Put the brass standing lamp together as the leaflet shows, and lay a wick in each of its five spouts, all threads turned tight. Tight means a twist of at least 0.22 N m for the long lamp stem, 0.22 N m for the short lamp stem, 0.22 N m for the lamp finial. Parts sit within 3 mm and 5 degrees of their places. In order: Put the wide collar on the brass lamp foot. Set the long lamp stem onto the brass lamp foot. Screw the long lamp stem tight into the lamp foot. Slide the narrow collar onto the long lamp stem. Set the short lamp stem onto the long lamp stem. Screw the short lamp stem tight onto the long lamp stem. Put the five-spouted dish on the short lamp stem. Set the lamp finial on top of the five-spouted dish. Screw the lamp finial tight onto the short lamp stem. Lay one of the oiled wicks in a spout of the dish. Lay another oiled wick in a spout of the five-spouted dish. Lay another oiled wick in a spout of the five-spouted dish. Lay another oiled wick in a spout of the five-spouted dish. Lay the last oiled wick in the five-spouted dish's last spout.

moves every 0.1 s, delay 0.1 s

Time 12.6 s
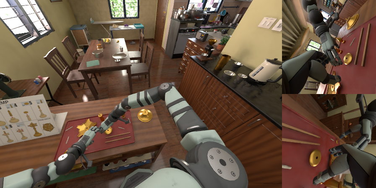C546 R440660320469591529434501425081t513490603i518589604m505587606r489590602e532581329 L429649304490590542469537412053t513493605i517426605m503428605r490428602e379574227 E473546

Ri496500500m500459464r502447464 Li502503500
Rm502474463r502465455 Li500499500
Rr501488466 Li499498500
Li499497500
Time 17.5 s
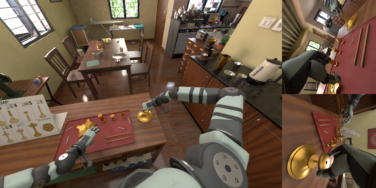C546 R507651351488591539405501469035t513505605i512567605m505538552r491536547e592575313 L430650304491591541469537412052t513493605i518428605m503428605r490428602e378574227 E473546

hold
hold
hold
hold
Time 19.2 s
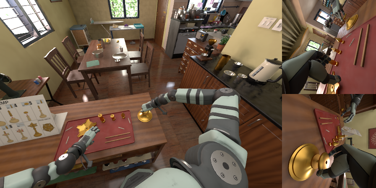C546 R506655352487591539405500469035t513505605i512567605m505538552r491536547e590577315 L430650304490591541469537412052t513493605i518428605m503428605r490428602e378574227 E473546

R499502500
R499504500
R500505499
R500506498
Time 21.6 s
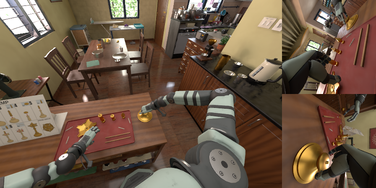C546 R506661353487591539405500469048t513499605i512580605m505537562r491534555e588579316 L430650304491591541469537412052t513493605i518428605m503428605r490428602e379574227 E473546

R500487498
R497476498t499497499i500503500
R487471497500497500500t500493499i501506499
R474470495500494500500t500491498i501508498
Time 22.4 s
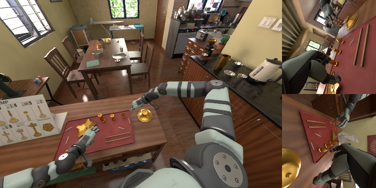C546 R484642350481591537411500454061t513489603i513590603m505537562r491534556e575571324 L430649304491591541469536412052t513493605i518428605m503428605r490428602e379574227 E473546

R440484491500488500500
R441487491500487500500
R440487490501487501500
R440488488501487501500e440497504
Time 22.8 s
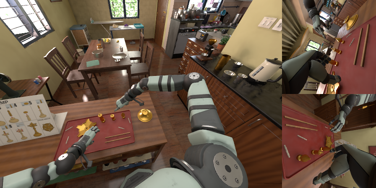C546 R458636346475591533421500439061t513489603i513589604m505537562r491534556e552566330 L430649304491591541469537412052t513493605i518428605m503428605r490428602e379574227 E473546

R441489486501488500500e441501500
R442491485501489500500
R445498486501492501500
R450505488500495501500
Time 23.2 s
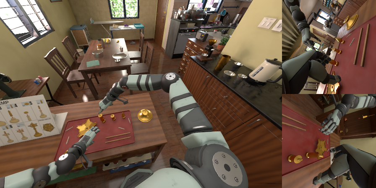C546 R435634340470591529431501428061t513489603i513589604m505537562r491534556e533567329 L430650304491591541469537412052t513493605i518428605m503428605r490428602e379575227 E473546

R470515492500497500500
R489520496
R501514500
hold
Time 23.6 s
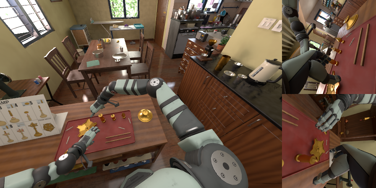C546 R425641338469591528434500425061t513489603i513589604m505537562r491534556e518571325 L430650304491591541469537412052t513493605i518428605m503428605r490428602e380575227 E473546

hold
hold
hold
hold
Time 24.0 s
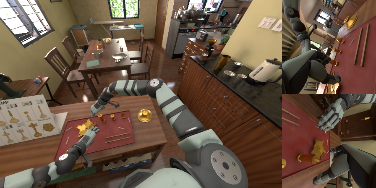C546 R424641338469591528434500425061t513489603i513589604m505537562r491534556e517572325 L430650304491591541469537412052t513493605i518428605m503428605r490428602e379575227 E473546

hold
R503499500
hold
hold
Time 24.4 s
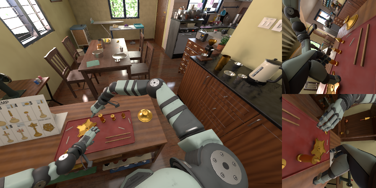C546 R425641338469591528434500425061t513489603i513589604m505537562r491534556e518572325 L430650304491591541469537412052t513493605i518428605m503428605r490428602e379575227 E473546

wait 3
Ri501500500m500500504
Ri503500500m499504519
Ri505500500m499524537
Ri506500500m500544536
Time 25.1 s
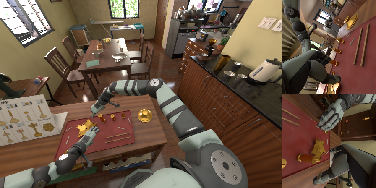C546 R425641338469591528434500425061t513489603i514589604m505536569r491534556e518572325 L430650304491591541469537412052t513493605i518428605m503428605r490428602e379575227 E473546

Rm501547522
Rm501532506
hold
Rm500505500
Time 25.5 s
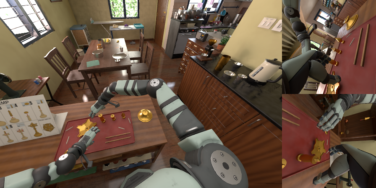C546 R425641338469591528434500425081t513489603i520589604m505585605r491534556e518572325 L430650304491591541469537412052t513493605i518428605m503428605r490428602e379575227 E473546

hold
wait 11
R502503499t500507501i500494501m500498500
R502506498t500510501i500490501m500495500
R502508498t500512501i500488501m500492500
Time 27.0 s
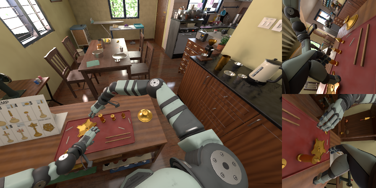C546 R425642338469591528434500425081t513493604i520585605m505589605r491534556e518573325 L430650304491591541469537412052t513493605i518428605m503428605r490428602e379575227 E473546

R501508498t500511500i500489500m500490500
R501508499t500511500i500489500m500489500
R502507499t500506500i500494500m500489500
R502507499t500507500i500494500m500489500
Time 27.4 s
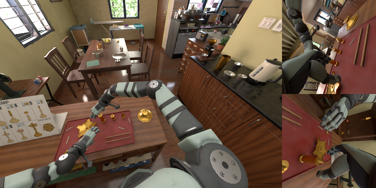C546 R425645337469591528434500425057t513505604i520572605m505578605r491534556e517574325 L430650304491591541469537412052t513493605i518428605m503428605r490428602e379575227 E473546

R502507499t500506500i500497500m500499500
R501507500t500501500i500499500m500499500
R501507500t500501500i500499500m500498500
R502507499t500502500i500498500m500497500
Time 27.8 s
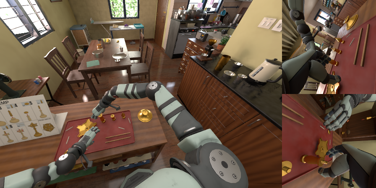C546 R425649337469591528434500425045t513512604i520568605m505571605r491534556e517576325 L430650304491591541469537412052t513493605i518428605m503428605r490428602e379575227 E473546

R502507499t500508499i499496500m500496499r500500498
R502507499t500500501i500500501m500498500r501500500
R501506499t500498500i500501500r500500501
R501504499r500500501
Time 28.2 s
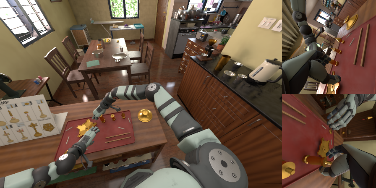C546 R425652337469591528434500425039t513514604i520566606m505567605r492534555e516578325 L430650304491591541469537412052t513493605i518428605m503428605r490428602e379575227 E473546

hold
R502499499
Rt500502500i500498500m500498500
Rt500505500i500495500m500495500
hold
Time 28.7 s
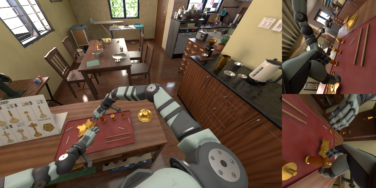C546 R425653337469591528434500425040t513513604i520566605m505566605r492534556e516579325 L430650304491591541469537412052t513493605i518428605m503428605r490428602e379575227 E473546

Rt500504500i500496500m500495500
Rt500504500i500496500m500495500
Ri500496500m500495500
Rt500503500i500496500m500495500
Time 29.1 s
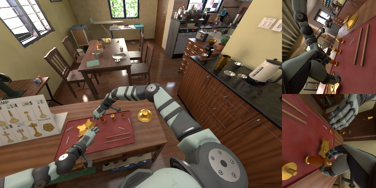C546 R425653337469591528434500425029t513518604i520560605m505559605r492534556e516579325 L430650304491591541469537412052t513493605i518428605m503428605r490428602e379575227 E473546

Rt500504500i500496500m500495500
Rt500499500i500496500m500495500
Ri500496500m501500500
Ri500496500
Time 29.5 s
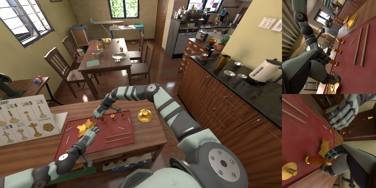C546 R425653337469591528434500425025t513518604i520554605m505556606r492534556e516579325 L430650304491591541469537412052t513493605i518428605m503428605r490428602e379575227 E473546

Ri500496500
Rt500504500i500499500m500497499
Rt500508499i499498499m499495499r500500498
Rt500507499
R501494500t500507499i499497499r500500497
R501489500t500508498m500495498
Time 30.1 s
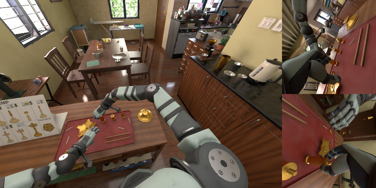C546 R425653337469591528434500425023t513519605i520553605m505555606r492534553e516578325 L430650304491591541469537412052t513493605i518428605m503428605r490428602e379575227 E473546

R501484499t500509498i500496499r500500498e502496500
R502482498t500510497i500495498m500494497r500500498
R502478498t500511497m500493497r500500498
R502478499t500512497i499495498r500500498
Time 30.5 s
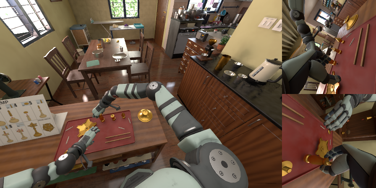C546 R425646337469591528434500425021t513520604i520552605m505555605r492534551e518575325 L430650304491591541469537412052t513493605i518428605m503428605r490428602e379574226 E473546

R501485499r500500498
Rr500501498
Rr500501498
hold
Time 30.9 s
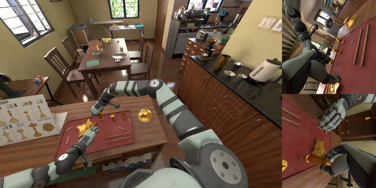C546 R425643337469591528434500425021t513520604i520552605m505555605r492535548e518573325 L430650304491591541469537412052t513493605i518428605m503428605r490428602e379574227 E473546

R502496499
R504486499t499512497i499496499r500501499
R508473500500501501500
R518461501501504501500
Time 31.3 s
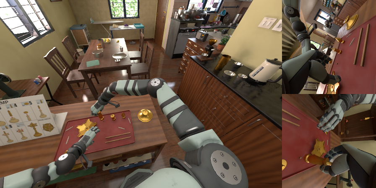C546 R426638337469591528433500425021t513520604i520553605m505555605r492536547e520569325 L430650304491591541469537412052t513493605i518428605m503428605r490428602e379574226 E473546

R531456503501506500500
R545461506501508500500e546479507
R555472507501509500500e555487506
R561486508502510500500e558495503
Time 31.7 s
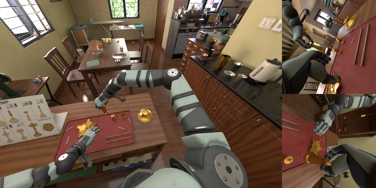C546 R442623340472590533425502433021t513520604i520553605m505555605r492536547e540560329 L430650304491591541469537412052t513493605i518428605m503428605r490428602e379574227 E473546

R562495509502511500500e559497498
R562501509501511500500e557502494
R562501508501511499500e556504490
R563501508501511499500
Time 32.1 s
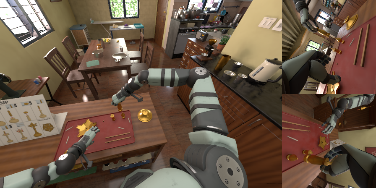C546 R468622345478589540416503446021t513520604i520553605m505555605r492536547e565561326 L430650304491591541469537412052t513493605i518428605m503428605r490428602e379574226 E473546

R562500509502511499500
R562504509502511499500
R559507509501511500500
R552513508501510499500
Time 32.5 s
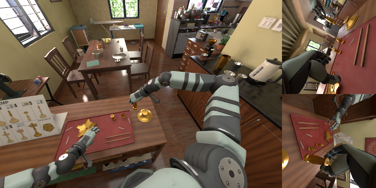C546 R494625350486588545408505461021t513520604i520552605m505555605r492536547e587565316 L430650304491591541469537412052t513493605i518428605m503428605r490428602e378575227 E473546

R542516506501509499500
R524519503
R510520500
R501512499
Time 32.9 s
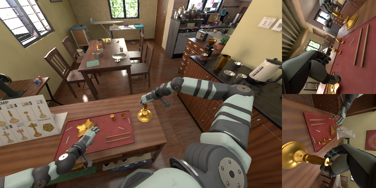C546 R506632353490588547405506469021t513520604i520552605m505555605r492536547e594569311 L429650304490591541469537412052t513493605i518428605m503428605r490428602e378575227 E473546

R500503499
R499498498
hold
hold
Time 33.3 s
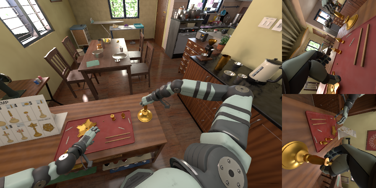C546 R507634352490588547405506469021t513520604i520552605m505555605r492536547e594570311 L430650304490591541469537412052t513493605i518428605m503428605r490428602e379575227 E473546

hold
hold
R499498498
hold
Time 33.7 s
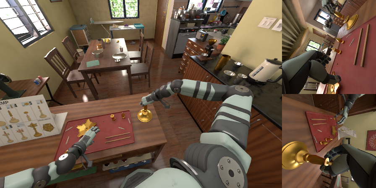C546 R506634352490588547405506469021t513520604i520552605m505555605r492536547e594570311 L430650304491591541469537412052t513493605i518428605m503428605r490428602e378575227 E473546

hold
hold
R500501498
R500504498
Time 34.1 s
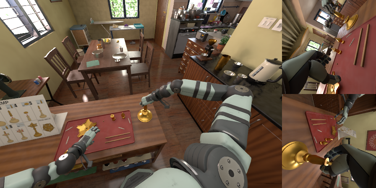C546 R506634352490588547405506469021t513520604i520552605m505555605r492536547e594570311 L430650304491591541469537412052t513493605i518428605m503428605r490428602e378575227 E473546

R500505499
R500504499
R500502498
R500501498
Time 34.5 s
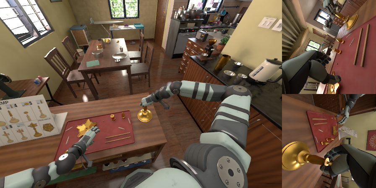C546 R506637352490588547405506469021t513520604i520552605m505555605r492536547e594571311 L430650304491591541469537412052t513493605i518428605m503428605r490428602e378575227 E473546

R500501498
R500501498
hold
hold
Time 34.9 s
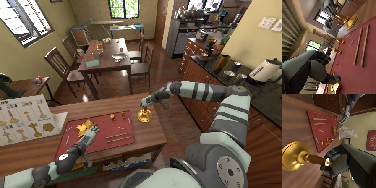C546 R506638353490588547405506469021t512520604i520552605m505555605r492536547e594571312 L430650304491591541469537412052t513493605i518428605m503428605r490428602e378575227 E473546

hold
R501497499
R501494499
R500494499
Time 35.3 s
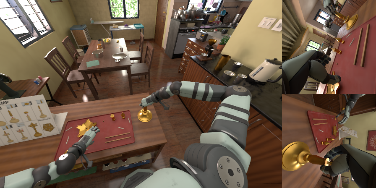C546 R507637352490588547405506469021t512520604i520552605m505555605r492536547e594571311 L430650304491591541469537412052t513493605i518428605m503428605r490428602e379575227 E473546

hold
hold
hold
R500497499
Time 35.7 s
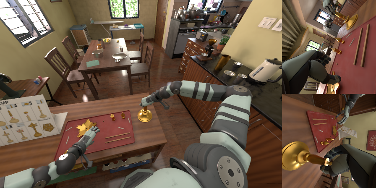C546 R506637352490588547405506469021t512520604i520552605m505555605r492536547e594571311 L430650304491591541469537412052t513493605i518428605m503428605r490428602e378575227 E473546

R500497500
hold
hold
hold
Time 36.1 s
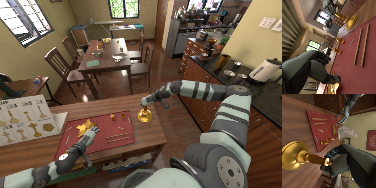C546 R506636353490588547405506469021t512520604i520552605m505555605r492536547e594571311 L430650304491591541469537412052t513493605i518428605m503428605r490428602e378575227 E473546

R500498497503500501500
R501498496504500502500t499511498i500497500m500492497
R502498496503501502500
R501498497
